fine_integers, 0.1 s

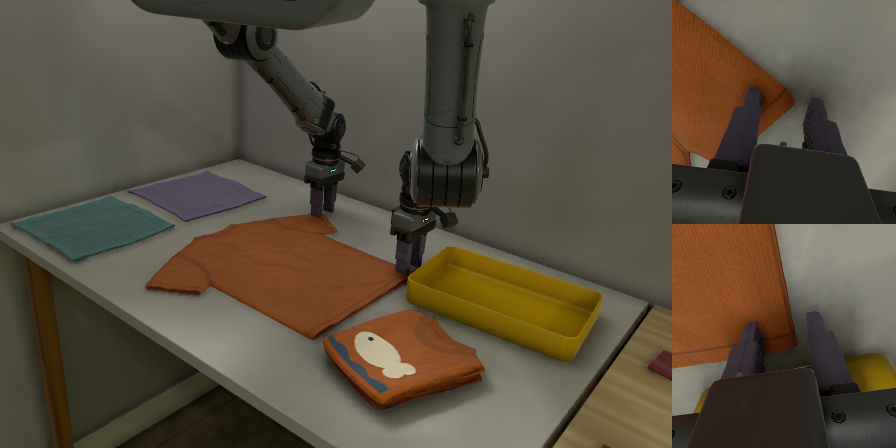R 394 -145 22, 0 0 -100, 96 -28 0, 37. L 567 132 22, 0 1 -100, 96 -27 0, 37. Base. Camera -744 -439 612, 85 34 -40, 40 -91 6
39407,-14501,2169,-25064,-18894,-61,3701,56705,13205,2159,-24979,-18945,-4,3702,0,0,0

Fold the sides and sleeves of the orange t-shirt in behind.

39419,-14515,1805,-25069,-18890,-63,3702,56526,13275,1920,-24984,-18957,39,3702,1,-10,-1
